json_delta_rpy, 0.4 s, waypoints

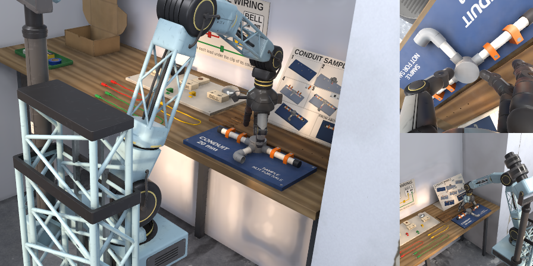R 647 42 65, 1 0 -100, 69 72 1, 55, tips 0 -39 176, 30 103 173, 0 39 178, -30 103 172. Base. Camera -760 -1022 896, 66 62 -43, 71 -71 5

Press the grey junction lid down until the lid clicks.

{"arm": {"position": {"x": 1.7, "y": 1.6, "z": 19.6}, "rotation": {"roll": 0.4, "pitch": -1.0, "yaw": 0.0}, "grip": 0.43, "thumb": {"thumb_x": 0.0, "thumb_y": -7.0, "thumb_z": 0.0}, "index": {"index_x": 0.0, "index_y": 11.0, "index_z": -7.0}, "middle": {"middle_x": 0.0, "middle_y": 5.3, "middle_z": -0.4}, "ring": {"ring_x": 0.0, "ring_y": 11.0, "ring_z": -7.0}}}
